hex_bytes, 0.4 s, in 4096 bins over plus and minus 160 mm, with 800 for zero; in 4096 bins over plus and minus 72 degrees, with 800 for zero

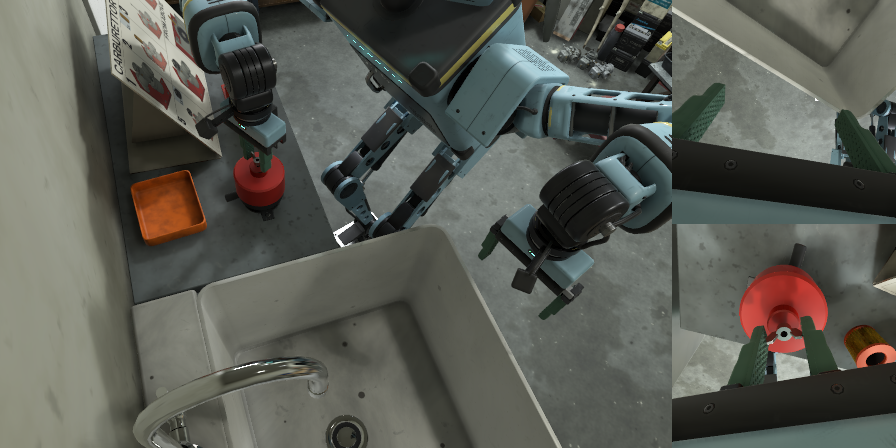R -100 751 605, 0 100 0, -76 0 65, 33. L 309 667 327, 0 100 0, -62 0 78, 110. Base. Camera 878, 5 85 53, 100 -6 0

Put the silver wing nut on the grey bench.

5E58AD7A5800800800C8F800800800800800800000800800800
